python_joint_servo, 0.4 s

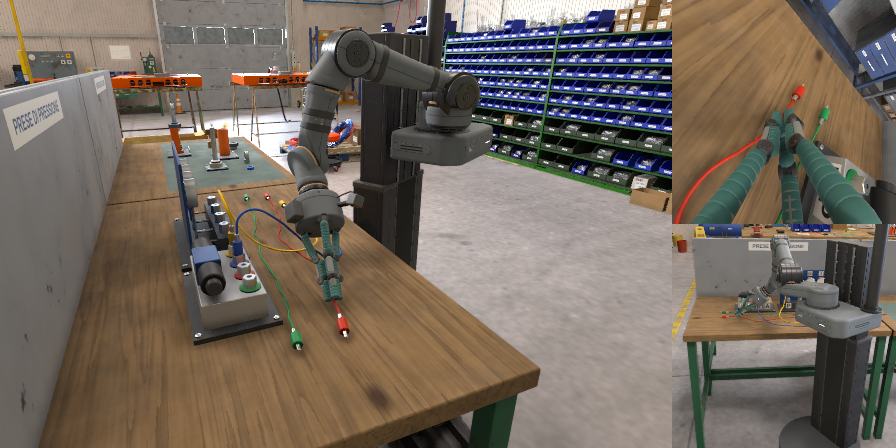R joints 61 57 65 100 72 55 -84, 137 -602 30, 58 -46 -67, 52 -41 75, 6. Torso joints 753. Base. Camera 553 -1135 432, -57 74 -36, 80 61 -1
arm.servo_j([1.064, 0.992, 1.126, 1.751, 1.262, 0.962, -1.471])
arm.gripper.move(0.006)
torso.move(0.753)
base.move(0.000, 0.000, 0.000)

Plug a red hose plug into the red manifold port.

arm.servo_j([1.064, 0.994, 1.146, 1.739, 1.266, 0.963, -1.483])
arm.gripper.move(0.023)
